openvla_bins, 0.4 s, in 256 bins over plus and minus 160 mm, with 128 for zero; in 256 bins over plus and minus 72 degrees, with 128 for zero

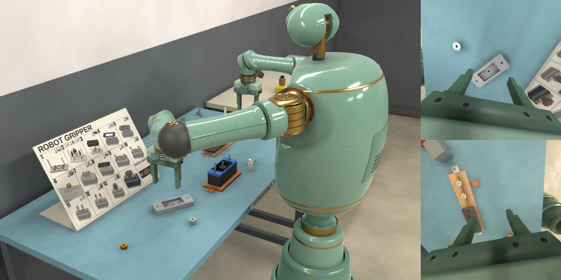R 161 -136 1910, 2 91 42, 86 20 -47, 66. L -146 140 1472, 2 91 41, -90 -17 40, 76. Base. Camera 845, -2 -91 -41

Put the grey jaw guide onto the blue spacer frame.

128 128 128 128 128 128 152 133 140 144 128 154 140 176 128 128 128
